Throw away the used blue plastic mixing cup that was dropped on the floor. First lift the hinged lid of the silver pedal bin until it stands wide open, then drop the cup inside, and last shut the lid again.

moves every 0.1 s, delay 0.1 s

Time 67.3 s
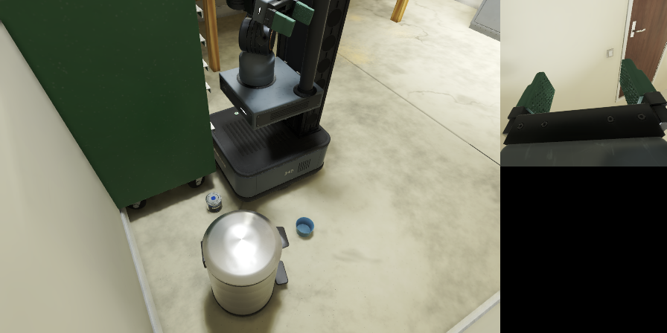C549 R533576435581517444555509583094e518549541

hold
R500503500
R500510500e500509500
R500518500e500518500
R500522500e500523500
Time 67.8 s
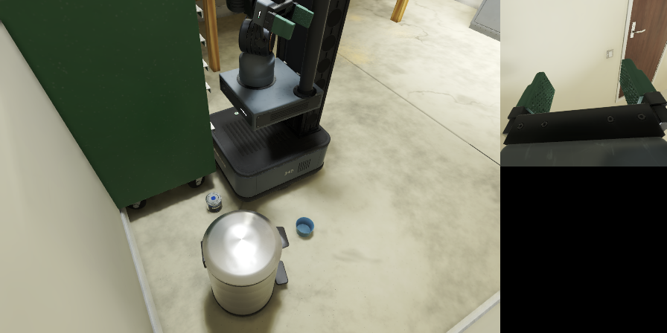C549 R533579435581517444555509583094e518550541

R500519500e500522500
R500513500e500517501
hold
hold
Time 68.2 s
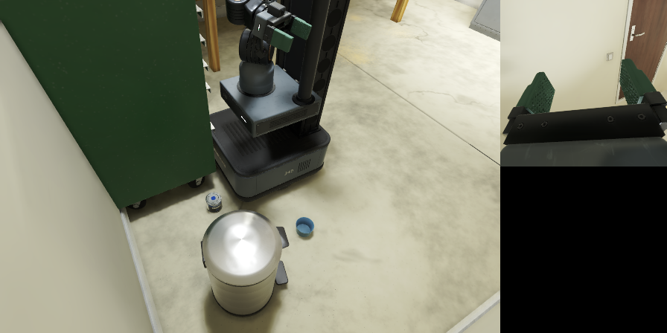C549 R534586435581517444555509583094e518559541

hold
hold
hold
R500505498500498503500
R501510496500495506500
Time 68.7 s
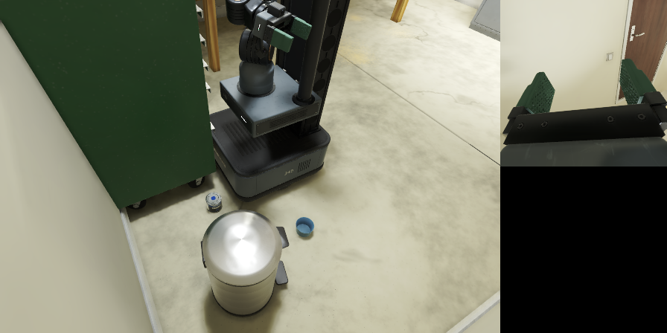C549 R534585435581517444555509583094e518559541

R503514493501493509500
R505516491501491512500
R505519489501489514500
R504521488500489515500
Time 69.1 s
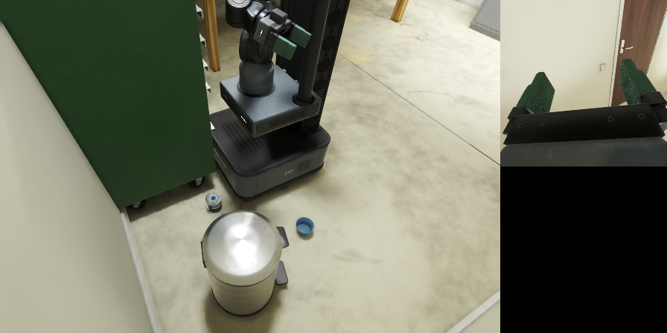C549 R535592431583530454543516589094e513555532

R503522488500488516500
R503522489500488516500
R502523488500487515500
R502523488500487515500
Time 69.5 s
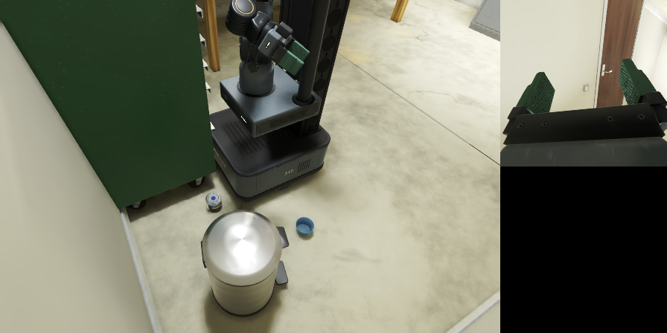C549 R536601426581549468523524594094e509552520

R501524488500488515500
R500524488499488515500
R500524488499487515500
R500524487499487515500
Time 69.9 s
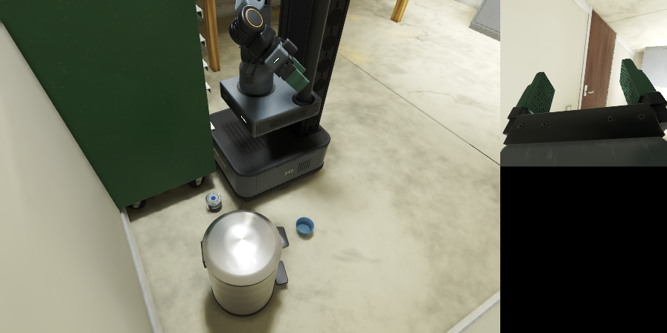C549 R537610422574564480503527596094e508551511

R499524487499487514500
R499525487499487514500
R499525487499487514500
R499525487499487515500
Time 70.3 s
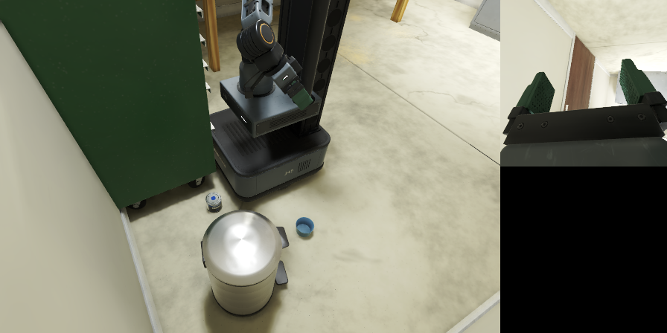C549 R536620416562578493479526594094e507552499

R498525486499487515500
R498524486499487514500
R498525486499486514500
R498525486499486514500
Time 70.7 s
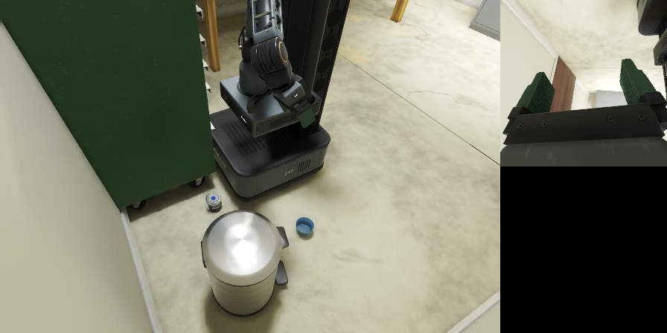C549 R536630410545589502456520588094e509554487

R497525485499487514500
R497524484498487514500
R497524484498486514500
R498525485499486514500
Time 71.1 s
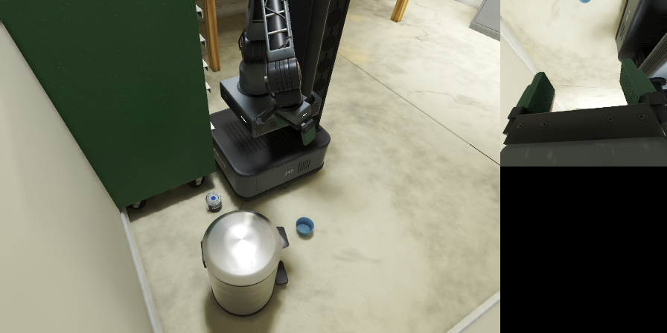C549 R535642403522597507435509575094e513559474

R498525485499486514500
R497525484498486514500
R497524484498486514500
R497524484499486514500
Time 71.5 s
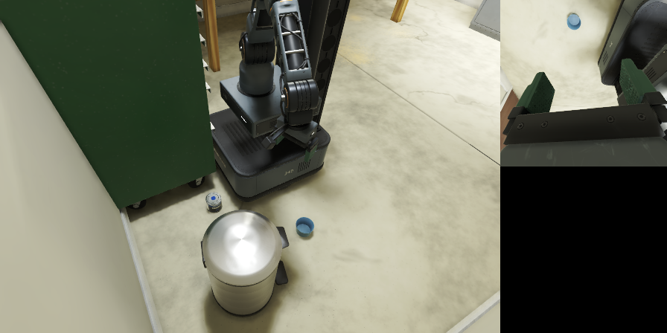C549 R534651397503600508422497562094e516564467

R497524483499487514500
R498524483498486514500
R498524483498486513500
R498524483498486513500
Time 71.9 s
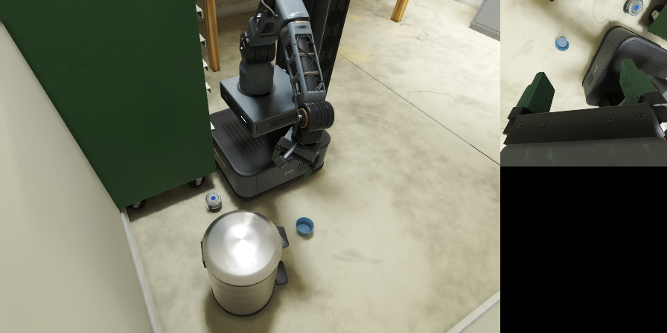C549 R533661390481598505413481546094e522571458

R497524483499486514500
R498523483499486514500
R498523483498486513500
R498523483498486513500
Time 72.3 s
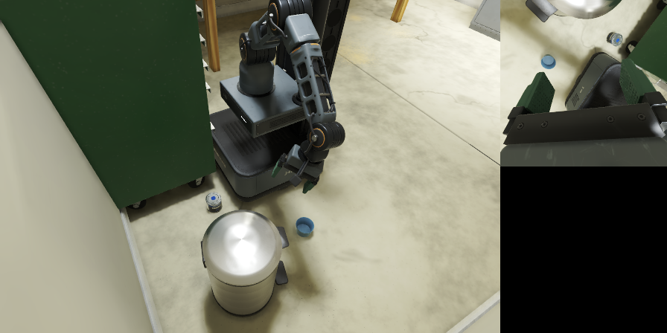C549 R532671383462592498411464528094e527580451

R499523483498485514500
R499523483498485514500
R499523483498486513500
R498523483499486513500
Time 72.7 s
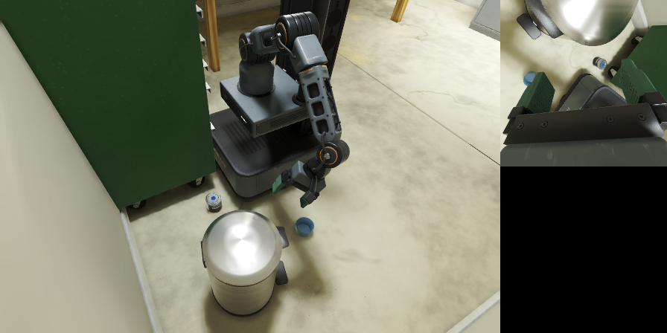C549 R531682375444582484417445509094e534592445

R499523483499485513500
R500522484498485513500
R500520485498487512500
R499518487499489510500
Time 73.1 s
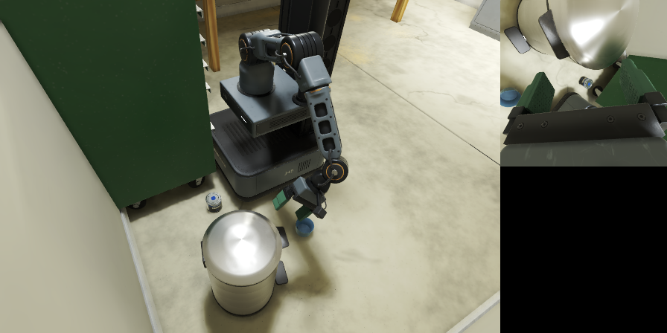C549 R531691368435570470428430494094e538603441

R500514490499491508500
R500510493499493506500
R500505496499496503500
R500502499
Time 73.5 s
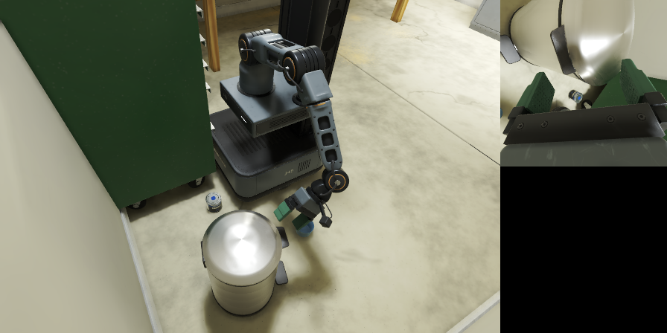C549 R531697364431562462438423487094e539609439

hold
hold
R499505494499500503500
R498510488498499506500
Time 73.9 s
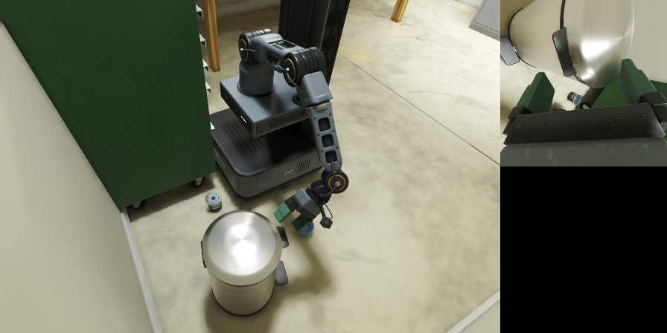C549 R531697363431561461438423488094e539609439

R493513486498498509500
R488509487497498509500
R484505490498499507500
R484498494498499505500
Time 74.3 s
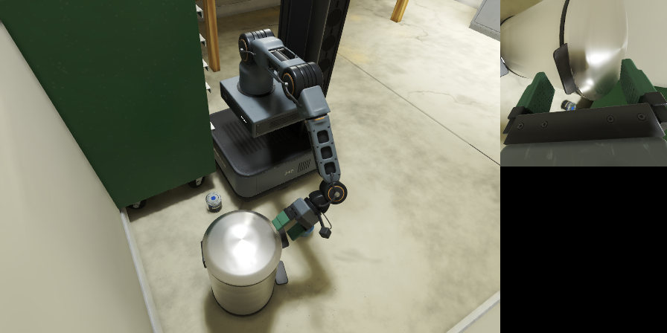C549 R527702358425551458448415489094e539619437

R489490497
R495482499
R498471499
R496464498499499499500
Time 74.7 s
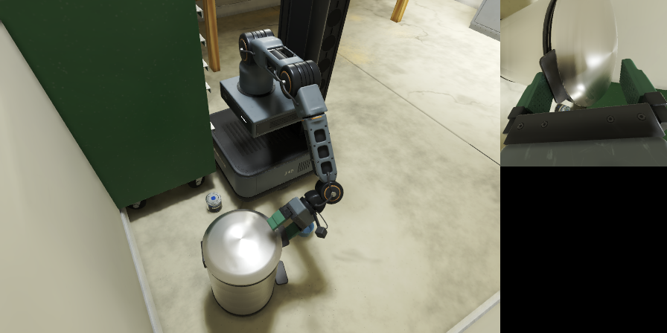C549 R523695357424549456451414490094e537615437

R493456498499498499500
R488450497499498499500
R483447496499499499500
R479449495499499498500
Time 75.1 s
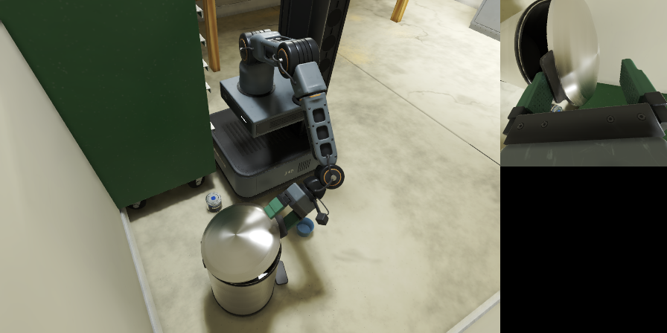C549 R519675355426549454449414490094e533598441

R475452495499498498500
R471453494
R466457493500499498500
R463460492500499498500
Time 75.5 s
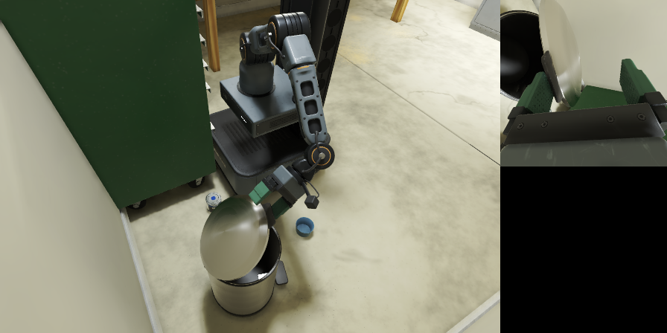C549 R509658353428550452448415489094e526588445

R459464491499498498500
R457468491499498498500
R454473491499499498500
R452477490499499498500
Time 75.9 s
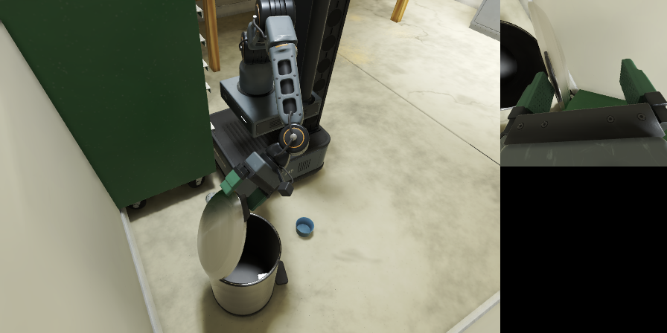C549 R489642349432553450445417489094e514578449

R449482489499499497500
R449485489499498497500
R453491491
R459495492500499498500
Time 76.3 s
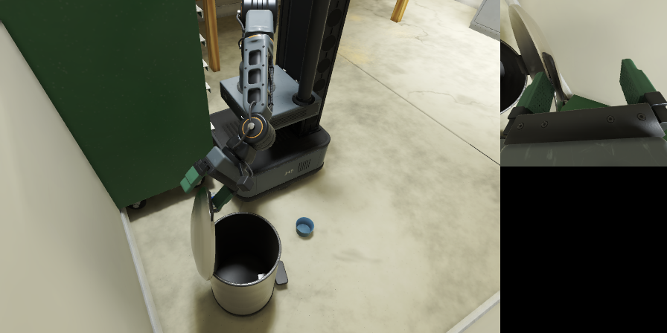C549 R470636346435555448442419488094e507577450

R468498493
R477499495
R489500498499499500500
hold
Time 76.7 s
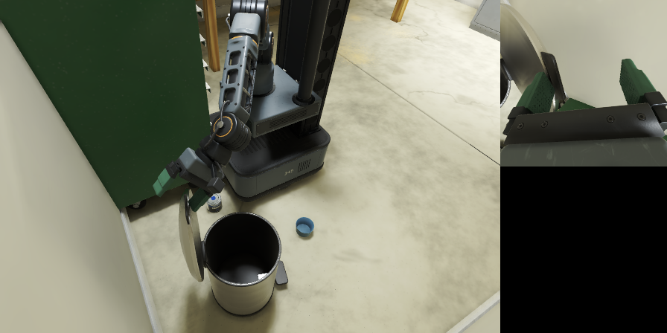C549 R458635343436556448441420488094e500580448

R500500500500500500500
hold
hold
R511502503501499498500
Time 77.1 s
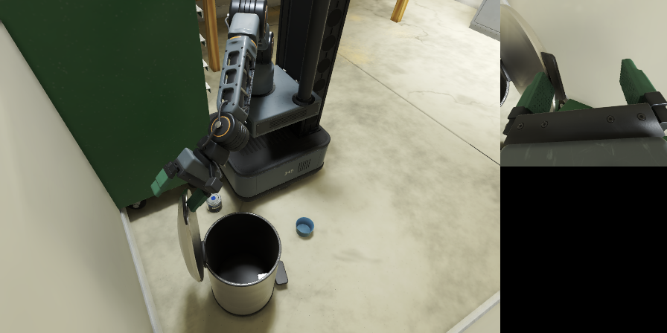C549 R458635343436556447441420488094e500580448

R523505506502499496500
R534510509503498494500
R541518512504497493500
R545526515505497491500
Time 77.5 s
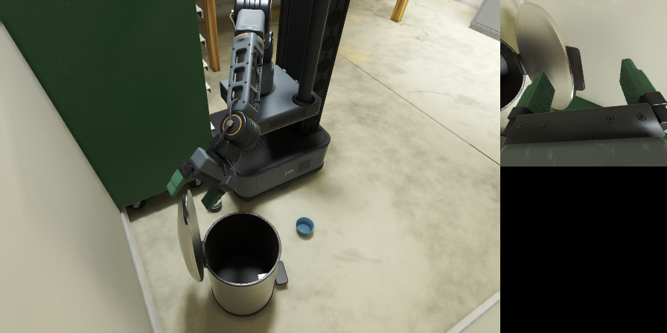C549 R471640346442563448435426483094e504577450

R547532517506497490500
R545537518507497490500
R544539519507497490500
R542540521507497490500
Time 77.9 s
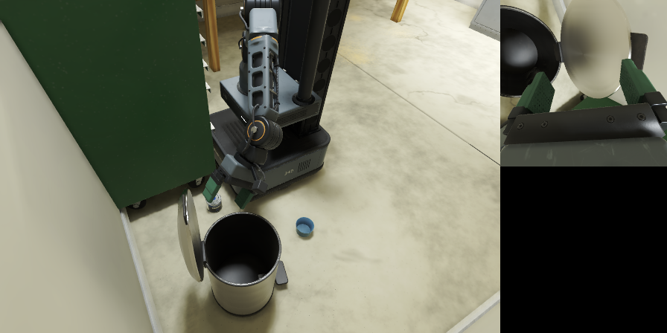C549 R490654354454574452427437474094e510576451

R541541522507497491500
R540541522507497491500
R538541523507497490500
R537541524507497490500
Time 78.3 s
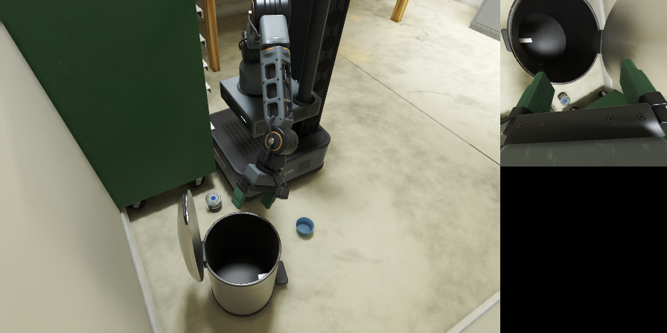C549 R506672363466584458421451465094e515578450

R537541525507497490500
R537542526507497491500
R536541526506497491500
R535542527506497491500
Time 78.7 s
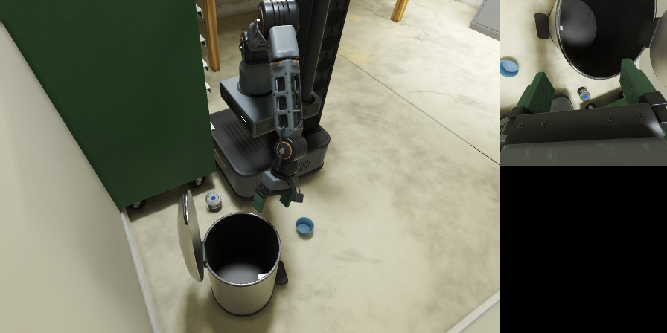C549 R520687372478591464417463458094e519581448

R533542528506498490500
R532543528506498491500
R530544528505498491500
R528545528505498492500
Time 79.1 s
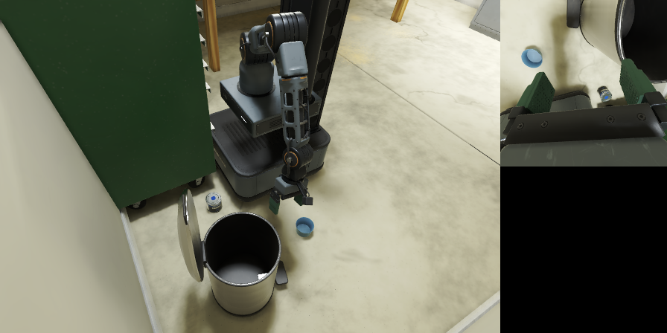C549 R536708385493596472415480452094e526590443

R526546529504498492500
R524546529503498492500
R522546530503498492500
R521547530503499493500
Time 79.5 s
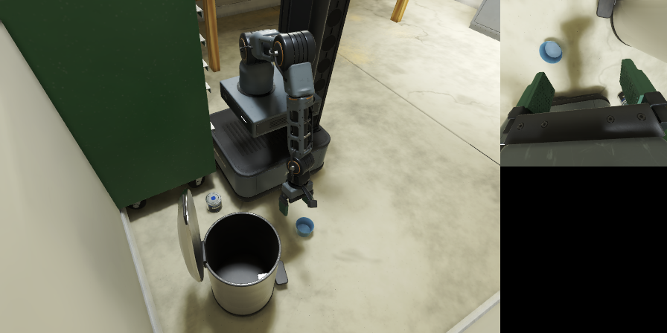C549 R546727396504597477414492449094e532601439

R520547529501499494500
R519548529500499494500
R518548529498500495500
R517549528497500496500
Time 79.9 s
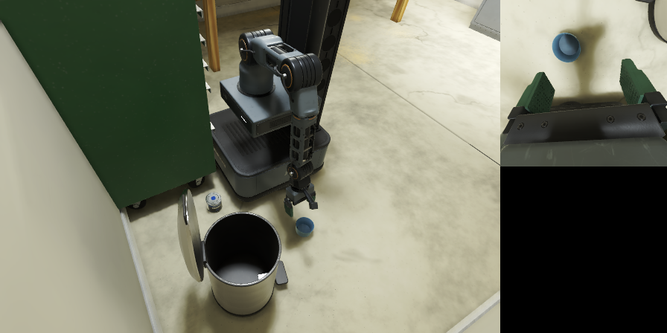C549 R553745407512597478415499448094e538613438

R515549525496500496500
R513546519495500496500
R512542513494501496500
R509534506494501497500
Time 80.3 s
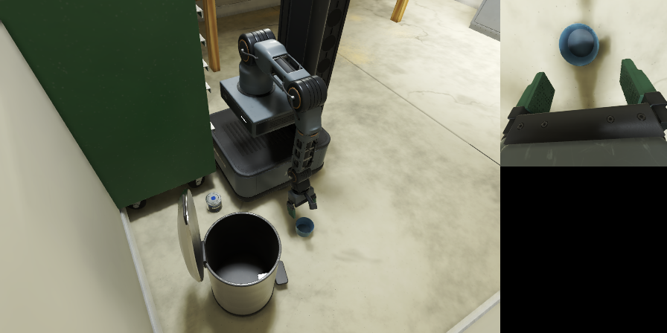C549 R560767416518594471414500449094e546637440

R506524501495500498500
R503512499
hold
hold
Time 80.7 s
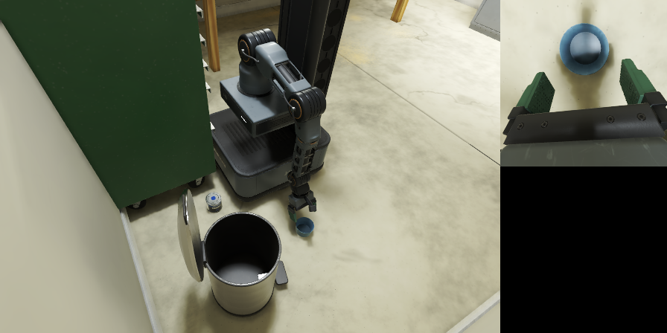C549 R562774417519592467414500449094e547644442

hold
R502507496
R505514492
R506520489
R506522489
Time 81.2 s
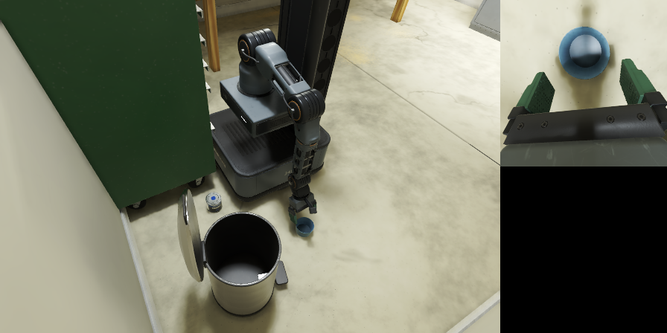C549 R563777414519592467414500449094e546649443

R505523490
R505521491499500499497
R505519492
R504518494
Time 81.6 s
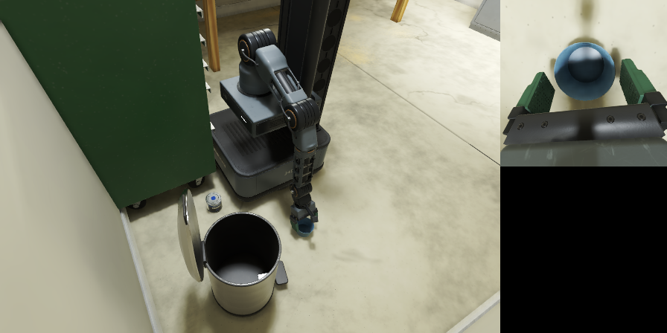C549 R565787410520592467414500449094e544660446

R503516495
R503513496500500500497
R502507497
R500503499500500500497
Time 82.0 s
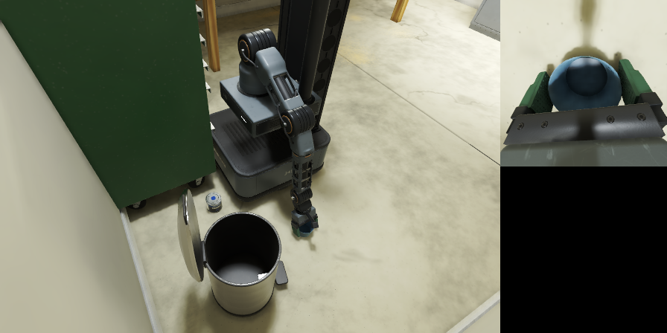C549 R567793408520592467414500449088e543668449

hold
R500500500500500500497
hold
R500499500500500500497
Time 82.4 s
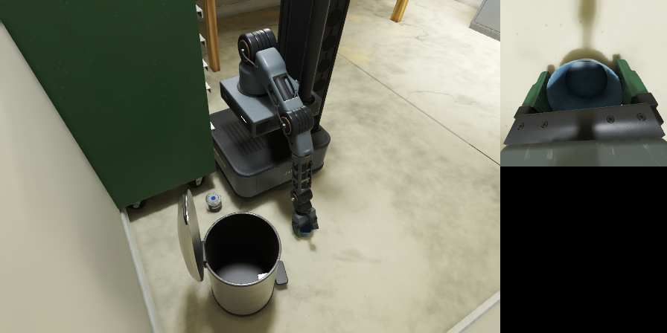C549 R567793408520592467414500449082e542668449

hold
R500500500500500500497
hold
R500498500
